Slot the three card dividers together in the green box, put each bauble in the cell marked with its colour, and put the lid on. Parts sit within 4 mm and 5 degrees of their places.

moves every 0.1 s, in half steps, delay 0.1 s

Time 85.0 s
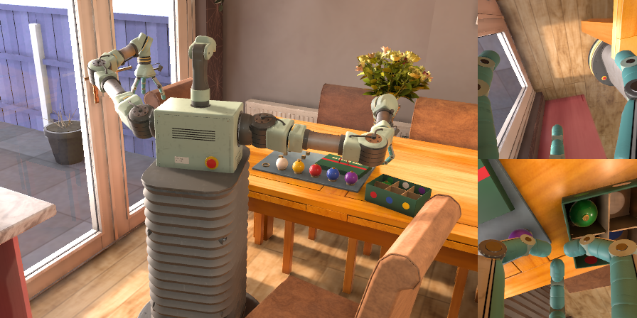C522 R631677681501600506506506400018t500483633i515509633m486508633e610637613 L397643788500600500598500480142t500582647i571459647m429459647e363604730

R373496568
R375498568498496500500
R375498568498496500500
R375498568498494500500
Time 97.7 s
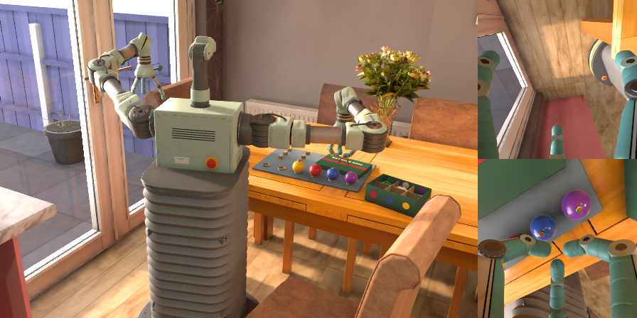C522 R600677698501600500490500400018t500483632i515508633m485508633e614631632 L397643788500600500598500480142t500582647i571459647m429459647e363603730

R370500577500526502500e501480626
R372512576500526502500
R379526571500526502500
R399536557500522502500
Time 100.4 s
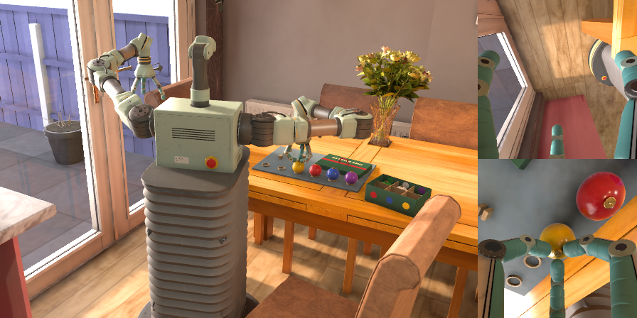C522 R567693718500600500467500406018t500483632i515508633m485508633e612634664 L397643788500600500598500480142t500582647i571459647m429459647e363603730

Rt500504500i496498500m504498500
Rt500505500
Ri496498500m504498500
Rt500504500i496498500m504497500
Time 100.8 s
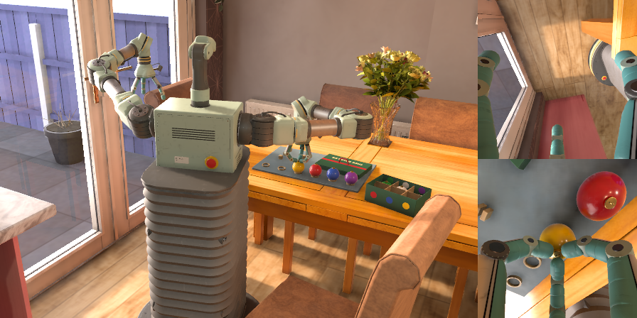C522 R567693718500600500467500406010t500487632i511507633m488507633e612634664 L397643788500600500598500480142t500582647i571459647m429459647e363603730

Rt500504500i496498500m504497500
Rt500504500i496498500m504497500
Rt500500499i499500500m501500500
Rt500502498i496498497m504498497
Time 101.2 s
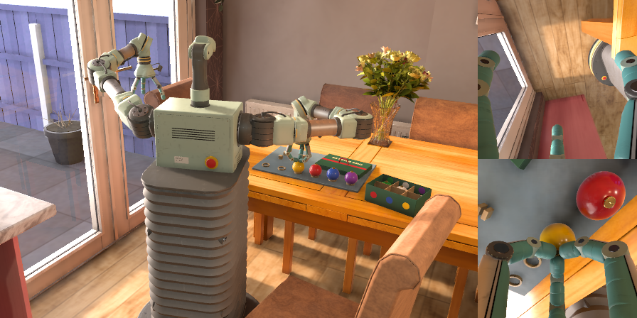C522 R567693718500600500467500406006t500489632i510506633m490505633e612634664 L397643788500600500598500480142t500582647i571459647m429459647e363603730

Rt500503497i495497495m505497495
Ri495497496m505498496
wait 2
R500482498t500503499m505497497
R500458498
R502422498
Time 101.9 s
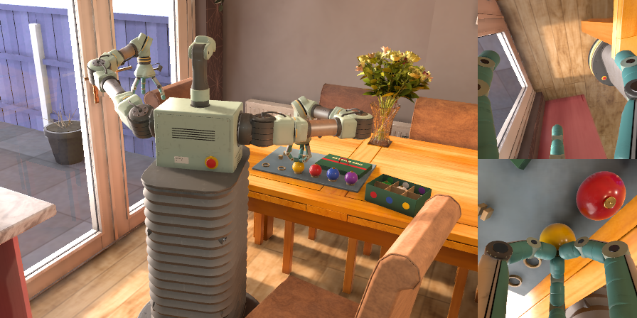C522 R567692718500600500467500406005t500490632i509505632m491505632e612634664 L397643788500600500598500480142t500582647i571459647m429459647e363603730

R507394493500502500500
R527386474500506500500
R552394453500512500500
R580426429498516500500
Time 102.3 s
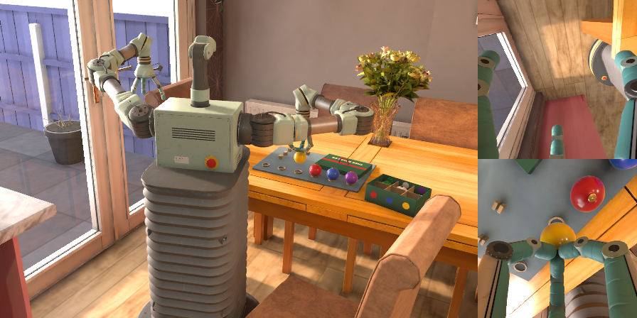C522 R570677716501600500465500406005t500490633i510505632m491505632e613627660 L397643788500600500598500480142t500582647i571459647m429459647e363603730

R597458413498520500500
R608484405496522501500
R611494402496524499500
R613498402496524499500
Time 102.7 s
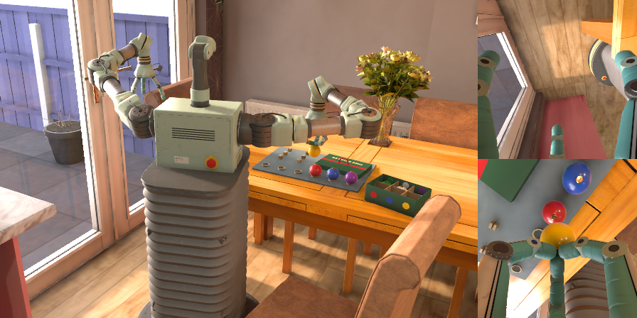C522 R585670703500600499455499411005t500490633i510505632m491505632e615628639 L397643788500600500598500480142t500582647i571459647m429459647e363603730

R611498401498524498500
R611498401498522498500
R611498401497522496500
R613498402497522496500
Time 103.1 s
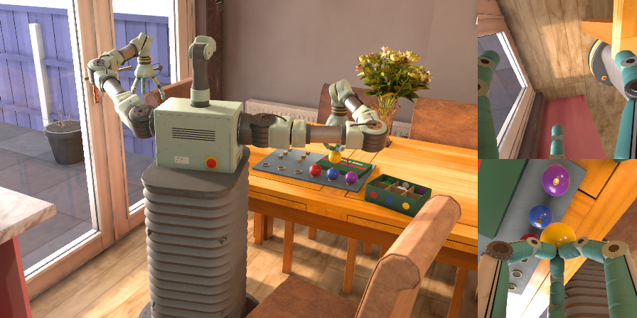C522 R604670688500600498444498417005t500490633i510505632m491505632e612632620 L397643788500600500598500480142t500582647i571459647m429459647e363603730

R613498402496524499500
R613496400498524498500e473478424 Le505500505
R611496401498524498500e472464430
R611496401497522496500
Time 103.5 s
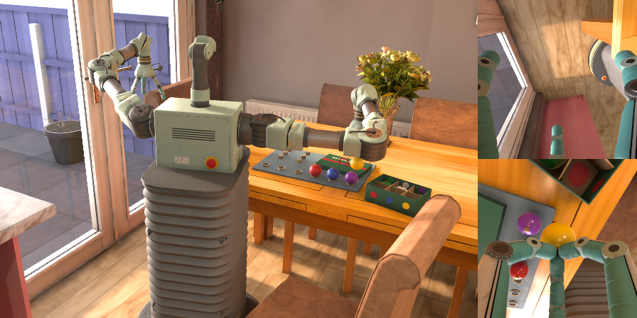C522 R622670672500600496434497425005t500490633i510505632m491505632e608631606 L397643788500600500598500480142t500582647i571459647m429459647e363603730

R611494402497522496500
R613496402497522496500
R613498402497524496500
R609508403497524496500e496492493
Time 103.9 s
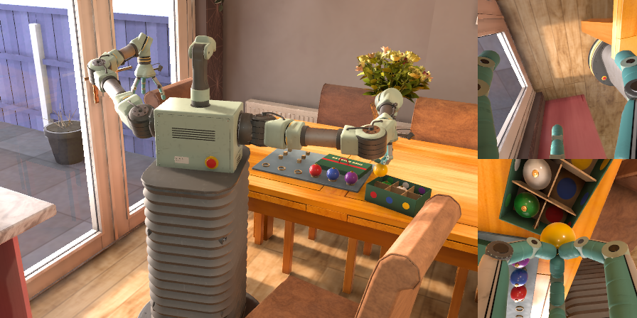C522 R640670656500600495425496434005t500490633i510505632m491505632e605626600 L397643788500600500598500480142t500582647i571459647m429459647e363603730

R604518406497524496500e500498500
R588526419497520496500e503504505
R567526438498516498500e506508511
R540518464
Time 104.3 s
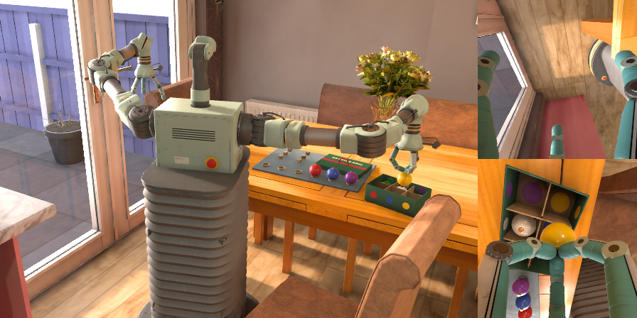C522 R657673642500600494417496444005t500490633i510505632m491505632e605626600 L397643788500600500598500480142t500582647i571459647m429459647e363603730

R519508482
Rt500504497i496498497
hold
R498498498500500498500
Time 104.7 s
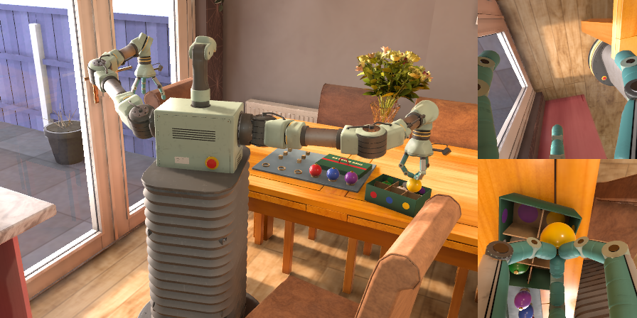C522 R661675639500600493415496447005t500490632i510505632m491505632e605627601 L397643788500600500598500480142t500582647i571459647m429459647e363603730

hold
hold
hold
hold
hold
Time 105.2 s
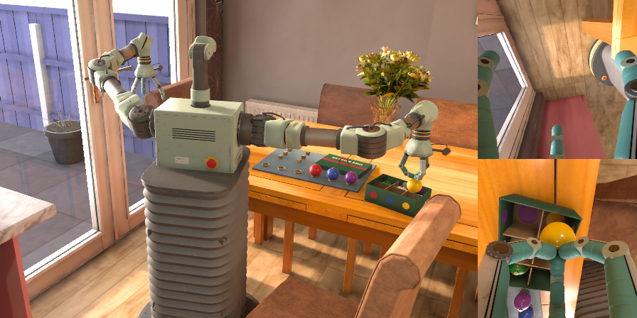C522 R661675639500600493415497447005t500490632i510505632m491505632e605627600 L397643788500600500598500480142t500582647i571459647m429459647e363603730

R496494499
hold
R496496499
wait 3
R496514499504500501500
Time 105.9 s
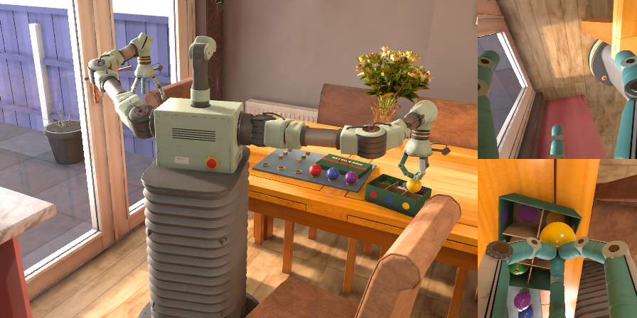C522 R660675639500600493415497447005t500490632i510505632m491505632e605627600 L397643788500600500598500480142t500582647i571459647m429459647e363603730

R493532497507500503500
R493554497
R495568497504502501500
R496568499
